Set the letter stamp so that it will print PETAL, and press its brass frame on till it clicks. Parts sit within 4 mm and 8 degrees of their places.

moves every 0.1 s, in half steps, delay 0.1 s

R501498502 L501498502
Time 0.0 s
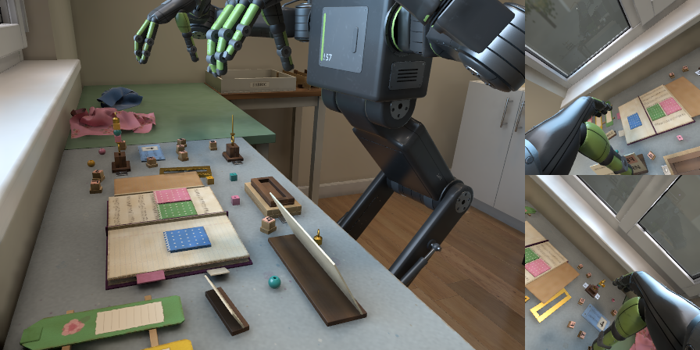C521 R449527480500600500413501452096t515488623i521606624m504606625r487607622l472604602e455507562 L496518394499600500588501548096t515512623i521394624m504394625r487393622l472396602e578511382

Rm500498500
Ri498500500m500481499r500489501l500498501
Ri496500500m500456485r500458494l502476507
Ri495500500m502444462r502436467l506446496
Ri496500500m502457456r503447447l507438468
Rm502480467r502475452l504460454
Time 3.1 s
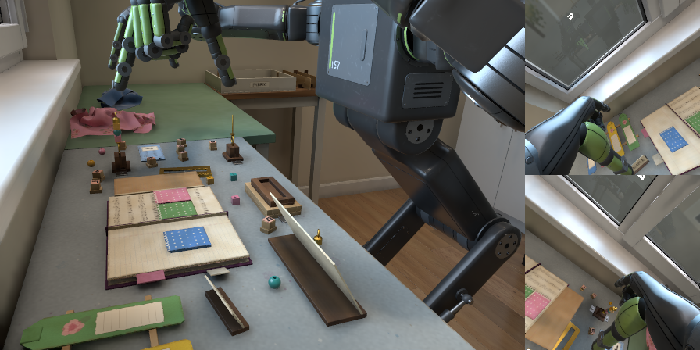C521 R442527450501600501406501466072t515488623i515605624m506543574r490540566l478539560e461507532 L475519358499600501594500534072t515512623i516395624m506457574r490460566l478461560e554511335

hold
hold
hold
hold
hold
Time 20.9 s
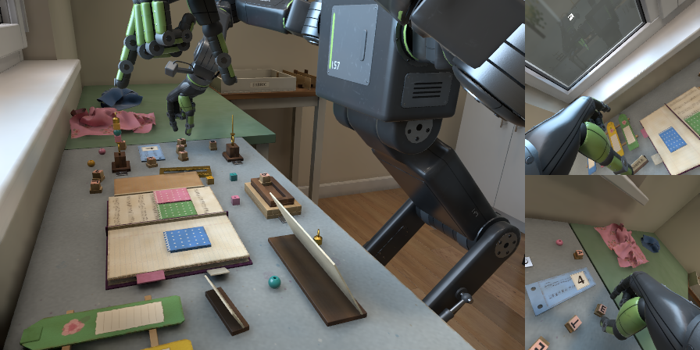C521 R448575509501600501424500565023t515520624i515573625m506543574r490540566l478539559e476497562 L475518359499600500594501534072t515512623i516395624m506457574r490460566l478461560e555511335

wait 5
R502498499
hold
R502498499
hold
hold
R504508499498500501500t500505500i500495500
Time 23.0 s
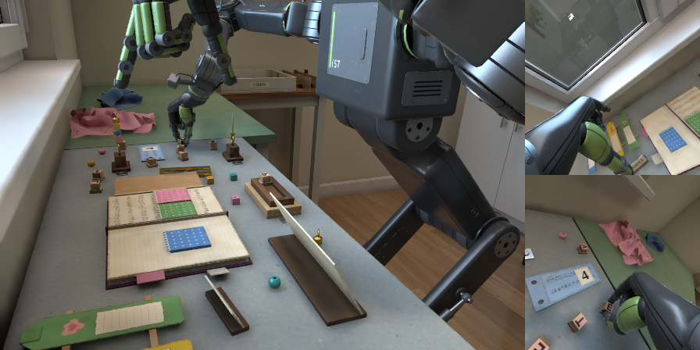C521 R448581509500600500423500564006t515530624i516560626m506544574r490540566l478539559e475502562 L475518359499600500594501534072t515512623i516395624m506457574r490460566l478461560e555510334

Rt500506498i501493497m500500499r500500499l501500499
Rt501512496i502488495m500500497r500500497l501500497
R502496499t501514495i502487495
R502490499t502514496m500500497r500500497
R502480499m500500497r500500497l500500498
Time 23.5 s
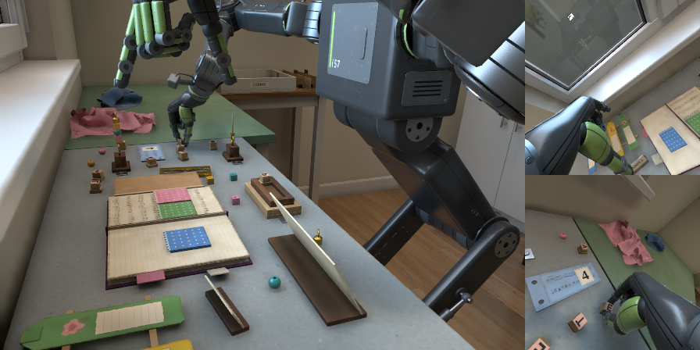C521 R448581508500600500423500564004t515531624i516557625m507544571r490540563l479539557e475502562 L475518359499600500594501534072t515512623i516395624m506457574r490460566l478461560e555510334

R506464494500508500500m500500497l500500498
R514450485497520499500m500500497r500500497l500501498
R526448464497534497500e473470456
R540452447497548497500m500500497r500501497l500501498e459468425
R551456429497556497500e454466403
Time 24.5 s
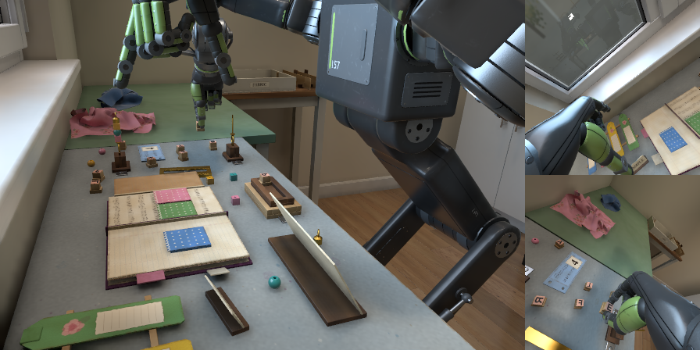C521 R466563483501600494484506598004t515532624i516557625m507544564r490541557l478541551e463486529 L475518359499600500594501534072t515512623i516395624m506457574r490460566l478461560e555511335

R565496414493564498500e493508420
R565498414493562498500
R565502414492562501500
R563506415492564502500
R563508415494564502500
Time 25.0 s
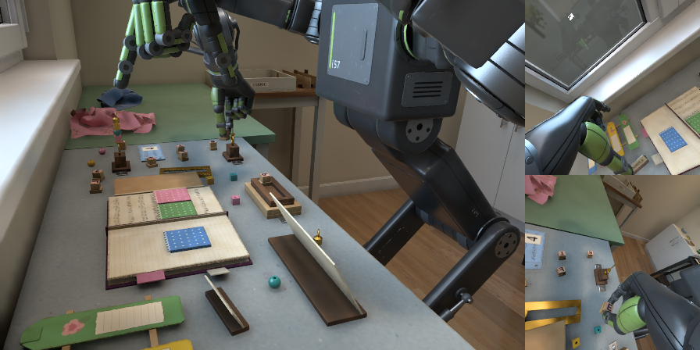C521 R483562459495599490541511590004t515532624i516557625m507545563r490543556l478542551e462488507 L475518359499600500594501534072t515512623i516395624m506457574r490460566l478461560e555511334

R563512416494562500500e506526441
R563516415492564502500
R561518417495562504500
R551520431495552504500
R542524447494542502500
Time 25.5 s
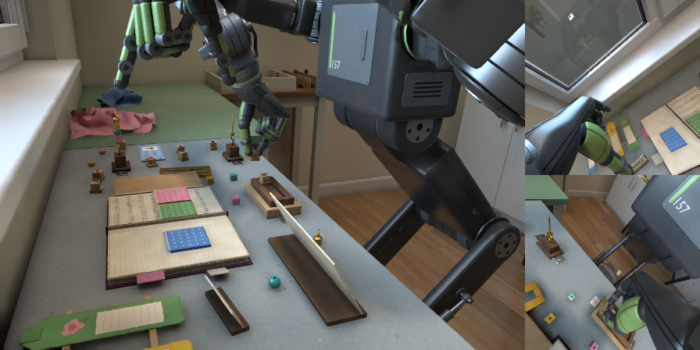C521 R499566435486599492584516552004t515532624i516557625m507545563r490543556l478542551e464492490 L475518359499600500594501534072t515512623i516395624m506457574r490460566l478461560e555511335

R528524464496528501500
R516520478498516501500
R508514491498508501500
R502508499
hold
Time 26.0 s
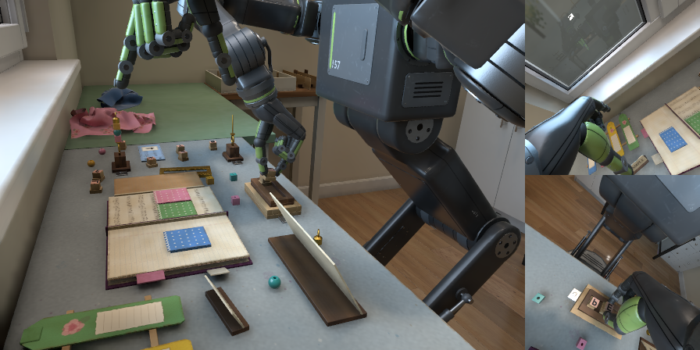C521 R506571426483598494594518530004t515532624i516557625m507545563r490543556l478542551e466495483 L475518359499600500594501534072t515512623i516395624m506457574r490460566l478461560e554511335

hold
R503498501
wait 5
R499498504
hold
R501498504
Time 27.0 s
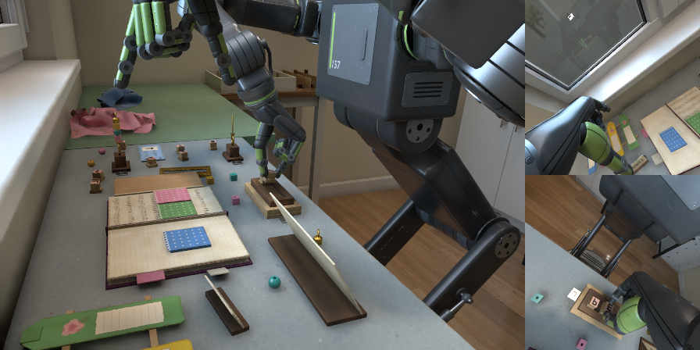C521 R506572426483598494594518530004t515532624i516557625m507545563r490543556l478542551e466496483 L475518359499600500594501534072t515512623i516395624m506457574r490460566l478461560e555511335

hold
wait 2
R501502504498498501500
R502506508498494501500
R502508508
R501510504
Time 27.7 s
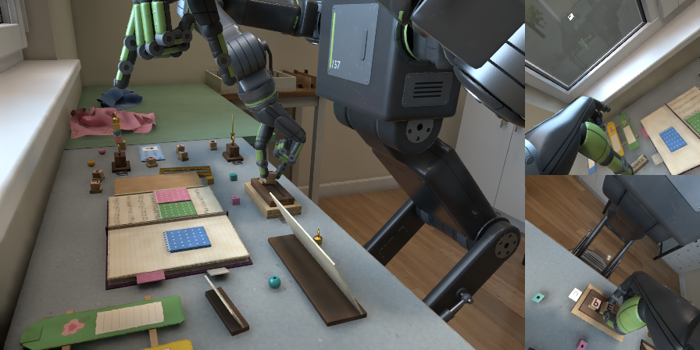C521 R506573427483598493593519532004t515532624i516557625m507545563r490543556l478542551e466496484 L475518359499600500594501534072t515512623i516395624m506457574r490460566l478461560e555511335

R501508504
R504504505
R504500505503500495500
R499500504506500486500
R495502504508500479500
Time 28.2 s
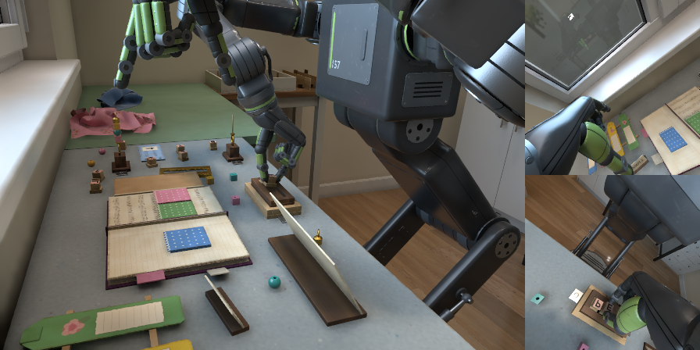C521 R506575427485599494593516533005t515531624i516557625m507545563r490543556l478542551e466497484 L475518359499600500594501534072t515512623i516395624m506457574r490460566l478461560e555511335

R491502505507500477500
R492502507506500481500
R494502508505500488500
R497502505
R501506502
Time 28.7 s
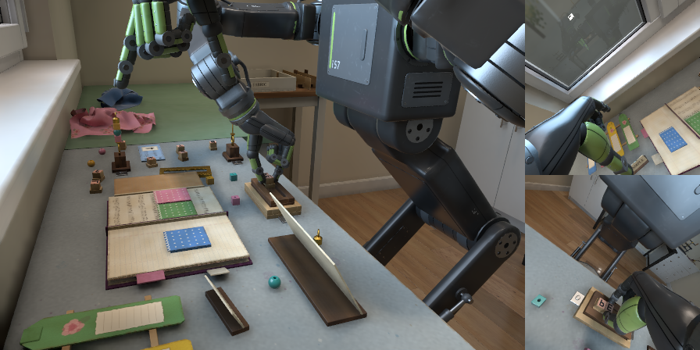C521 R505576428502600499594498533005t515531624i516557625m507545563r490543556l478542551e465505485 L475518359499600500594501534072t515512623i516395624m506457574r490460566l478461560e555511335

R501508502
R501498504500500500500
R499498504
hold
hold
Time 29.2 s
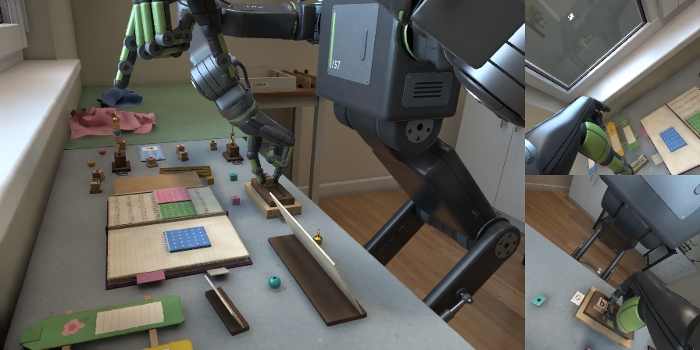C521 R505576428502600500594498533005t515531624i516557625m507545563r490543556l478542551e465505485 L475518359499600500594501534072t515512623i516395624m506457574r490460566l478461560e555511335

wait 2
Rt502512497i502490497 Lt500497501i500503501
Rt501505499i501496499 Lt500488501i500511501
Rt500499500i500501500
R501498504t500497500i500502500 Lt500487500i500514500
Rt500495500i499504500 Lt500489500i500513500
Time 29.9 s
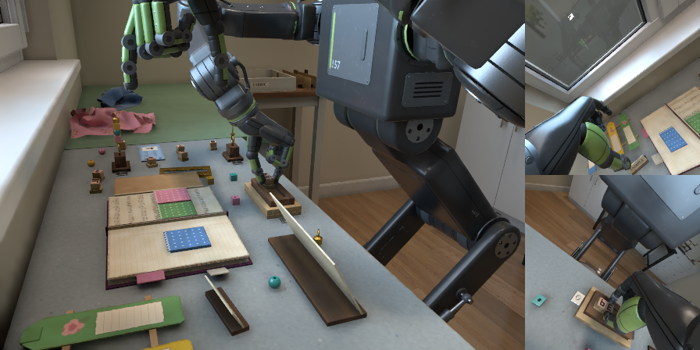C521 R505576428502600500594498533006t515530624i516559626m507545563r490543556l478542551e465505485 L475518359499600500594501534055t515501624i516405625m506457574r490460566l478461560e554511335

R501496502t500488500i499514500m500499504r500498504l500499503 Lt500487500i500514500
R501488502i499514500r500499504 Lt500486500i500513500
R499480504t500495500i499510500m500499508r500498507l501498506 Lt500488500i500511500
R487472513500504500500i500503500l500499504 Lt500491500i500505500
R470470524500510500500m499500506r500500504l500500503 L502498506t500498500i500504500
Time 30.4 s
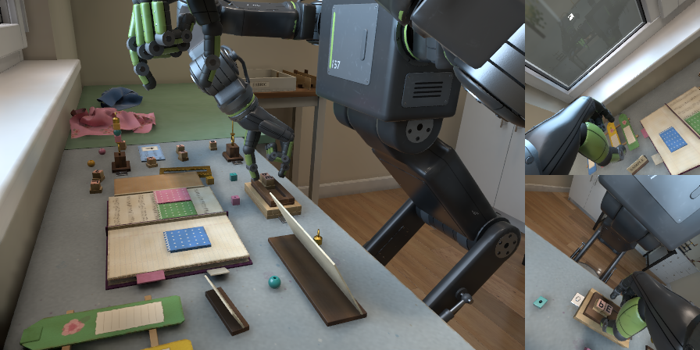C521 R504573429502600500595498533023t515520624i515573626m507544569r490541561l478540555e465504486 L475518359499600500594501534027t515483624i516425625m506457574r490460566l478461560e555511335

R447472544500524500500m499500504r500500502l500500502 L497504522500506500500t500498500
R427478559500538500500r500500502 L493512544500512500500t500497500i500505500
R413484568498546501500 L488520567500518500500t501481496i501519496m500500498r500500497l501500498
R408486574500550500500r500500502l501500501 L485528585500524500500t500493499i500506499m500500499r500500499l501500499
R407488576500552500500r500499501 L482534600500530500500t500503500i499495500m500500501
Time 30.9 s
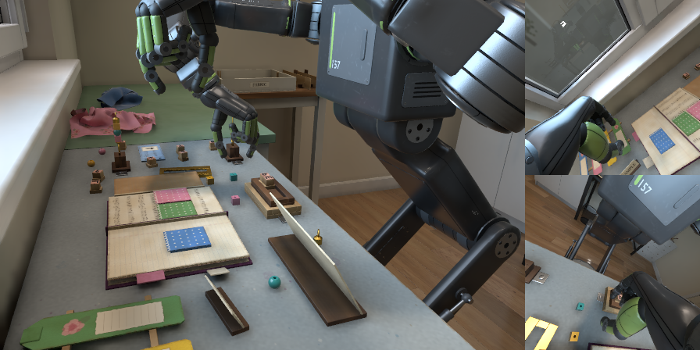C521 R486567443501600499600499502022t515521624i515573626m506543574r490541565l478540558e460500507 L473522370499600500597501524010t516472623i516437624m506457573r490460565l479461559e551512336

R404490575501550502500 L483536609500532500500i499488502r500500501l500500501
R406492574501550502500l500499501 L481538609500532500500r500500501
R404494575500552500500 L481540611500534500500
R404496575502550499500 L480540614500534500500e442520536
R406498574503550501500 L479538612501534502500
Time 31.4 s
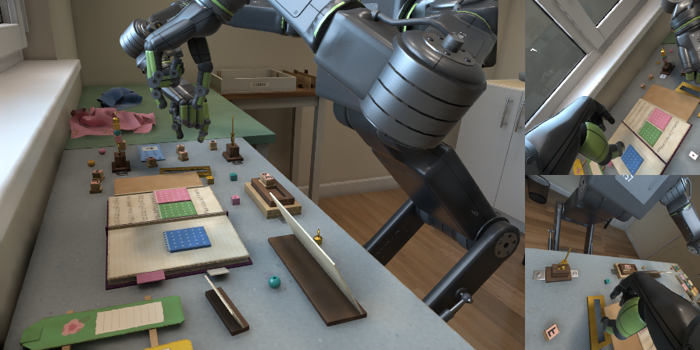C521 R459565463501600498589498454022t515521624i515573626m506543574r490540566l478539560e463499536 L467533400500600500600500493022t515479624i515427625m506457574r490460566l479461560e536519343

R406500574501550502500 L481538609501534502500
R406502573500550500500e517502541 L483538609502532499500
R408504572500550500500 L481538609502532499500
R408506572501550502500 L481540609500532500500
R408512572503550501500 L482540607501532502500
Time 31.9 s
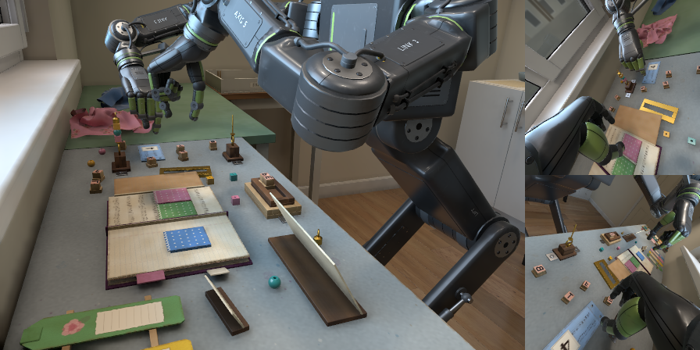C521 R432567484501600499557499418022t515521624i515573626m506543574r490540566l478539560e468500550 L461545431500600500592500462022t515479624i515427625m506457574r490460566l479461560e520525357

R411518569503550501500 L482540607503534501500
R425524556501542502500 L482542607503534501500
R446526541501532502500 L482542607501532502500
R468524523501522502500 L482542607501532502500
R485522511501512502500 L481542605501532502500
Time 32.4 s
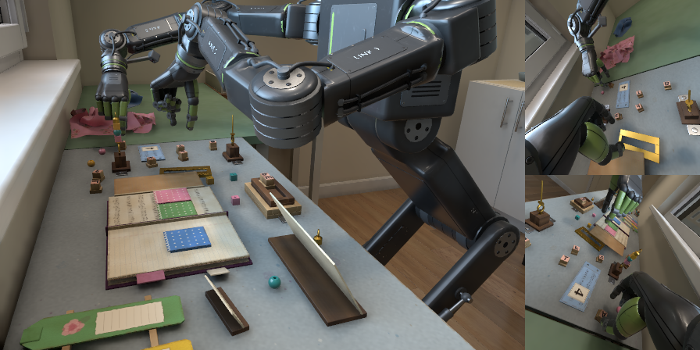C521 R412573500500600500521500402022t515521624i515573626m506543574r490540566l478539560e469505552 L456557461500600499576499435022t515479624i515427625m506457574r490460566l479461560e508531378

R495514504 L484544606502534499500e471498585
R500506500 L483544602502532499500e469470579
R502500499500500500500 L483538585501526502500e475462567
L487532565501522502500e482468561
L491522543503514501500e491486545
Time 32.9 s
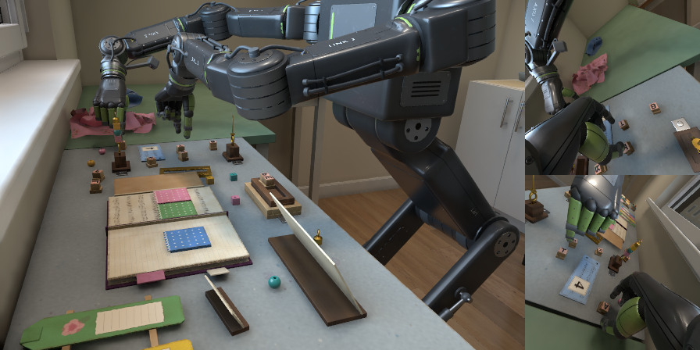C521 R410577501500600500517500401022t515521624i515573626m506543574r490540566l478539560e469507552 L451569488501600499554499416022t515479624i515427625m506457575r490460566l479461560e500527400

L496516527503506501500e496498533
L500510513e500506519
L499504504
hold
hold
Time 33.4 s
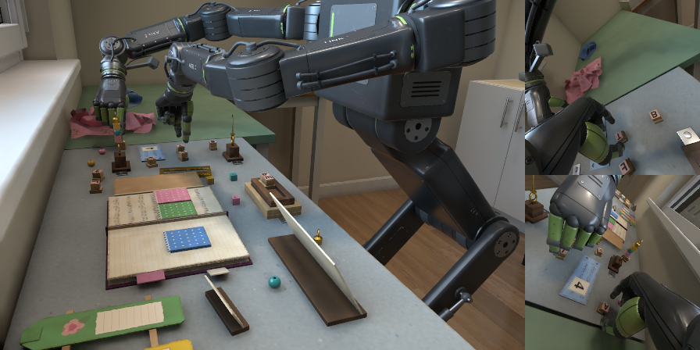C521 R410577501500600500517500401022t515521624i515573626m506543574r490540566l478539560e469507552 L449573494500600500549500413022t515479624i515427625m506457575r490460566l479461560e499526407

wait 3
R503496497 L505496496
R505496496
hold
L504496499
hold
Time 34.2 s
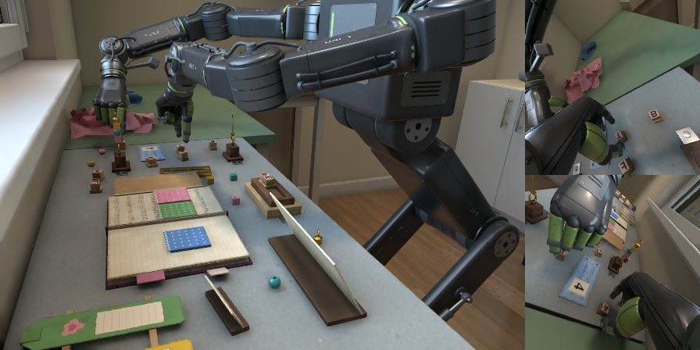C521 R411576501500600500517500401022t515521624i515573626m506543574r490540566l478539560e469507552 L449573494500600500550500413022t515479624i515427625m506457575r490460566l479461560e499526407

hold
L501502497t501488498i501511498m500500499r500500499l500500499
L499506496t500497500i500502500m500500499r501500500l501500500
L499508496t501482496i502517496m500500498r500500499l500500499
L499508498t499501501i499499501m500500501r500500501l500500501
L499508498t499505501i499496501m500500501
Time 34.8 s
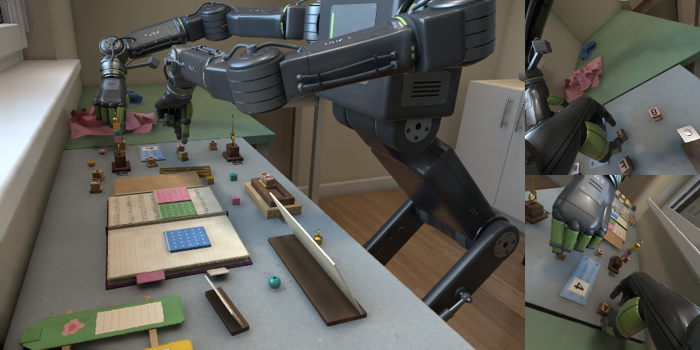C521 R410576501500600500517500401022t515521624i515573626m506543574r490540566l478539560e469507552 L449575493500600500550500413006t516469622i516438623m506457573r490460565l479461559e499527407

L501508497t499510502
L501508497
L501508497
L502508499
L502508499
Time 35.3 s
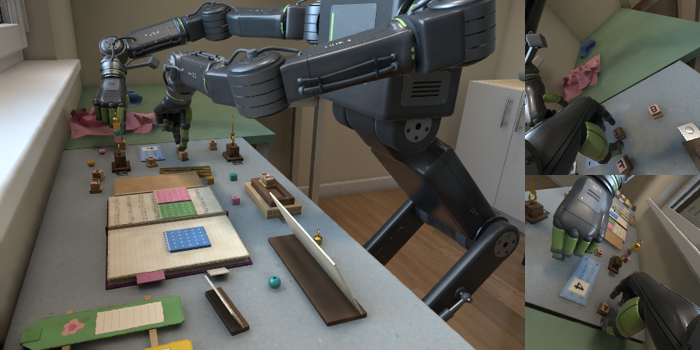C521 R410576501500600500517500401022t515521624i515573626m506543574r490540566l478539560e469507552 L448578493500600500550500413018t515477624i515430625m506457574r490460566l478461560e499528407

L504510499
L504510499
L501508497
L501506497
L504506499
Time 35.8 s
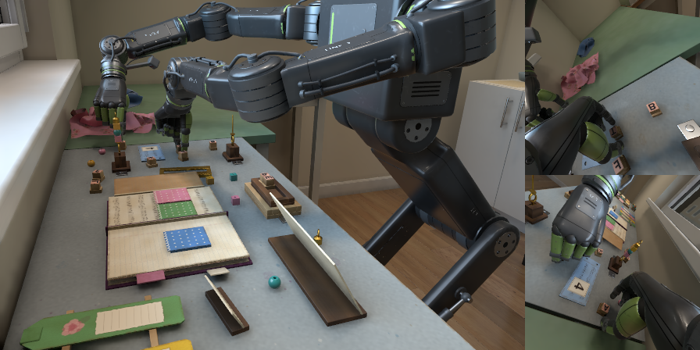C521 R410576501500600500517500401022t515521624i515573626m506543574r490540566l478539560e469507552 L448581493500600500550500413018t515477624i515430625m506457574r490460566l478461560e500530408

L504504499
L502504499
L502506499
L504498499
L503496497
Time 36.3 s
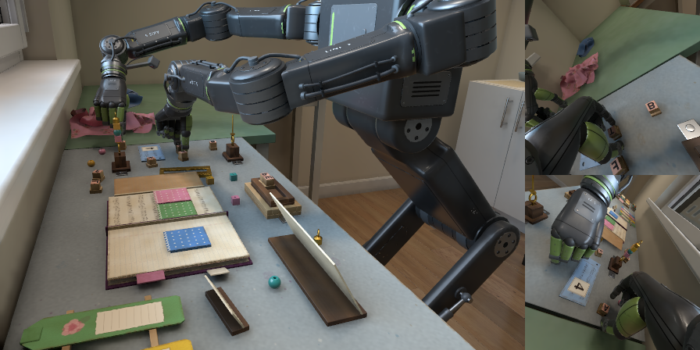C521 R411576501500600500517500401022t515521624i515573626m506543574r490540566l478539560e469507552 L448582493500600500550500413018t515477624i515431625m506457574r490460566l478461560e500531408

hold
hold
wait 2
L502492499t500495500i500505500
L500488500
L501488502501500502500i500505500
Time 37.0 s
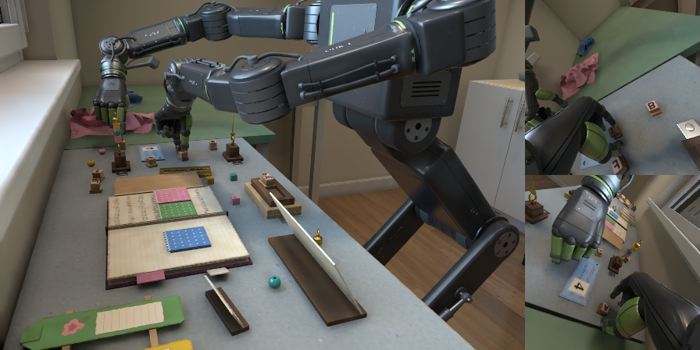C521 R410576501500600500517500401022t515521624i515573626m506543574r490540566l478539560e469507552 L448581493500600500550500413016t515475624i515432625m506457574r490460566l478461560e500531408

L502490499t500496500i500505500
Lt500497500i500505500
Lt500497500i500505500
L502498499t500497500i500505500
Lt500496500i501505500
